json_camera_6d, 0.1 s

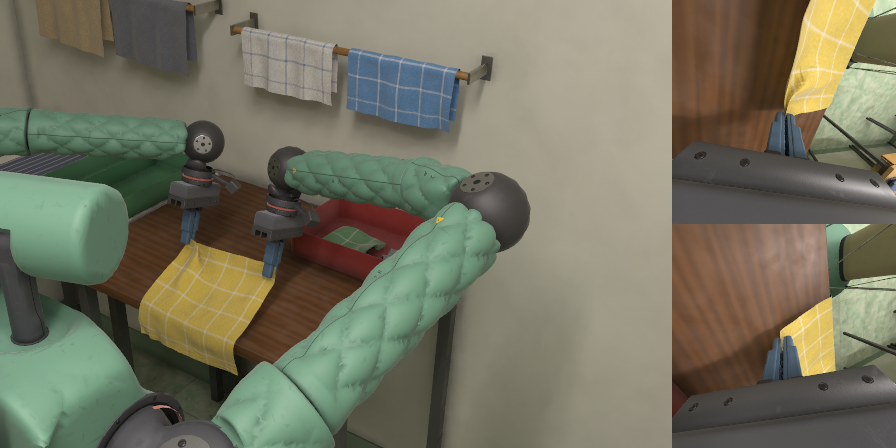R -131 93 1532, -21 96 21, -52 7 -85, 2. L -315 29 1638, -19 96 21, -50 8 -86, 2. Camera 903, 2 -88 -48
{"right": {"position": [-0.131, 0.093, 1.532], "rotation": [0.831, 0.283, -0.479, -0.516, 0.071, -0.853], "gripper": 0.002}, "left": {"position": [-0.315, 0.029, 1.638], "rotation": [0.841, 0.271, -0.467, -0.504, 0.084, -0.859], "gripper": 0.002}}

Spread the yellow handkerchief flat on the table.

{"right": {"position": [-0.116, 0.085, 1.552], "rotation": [0.832, 0.282, -0.479, -0.514, 0.066, -0.855], "gripper": 0.003}, "left": {"position": [-0.302, 0.021, 1.660], "rotation": [0.842, 0.271, -0.467, -0.503, 0.081, -0.860], "gripper": 0.003}}
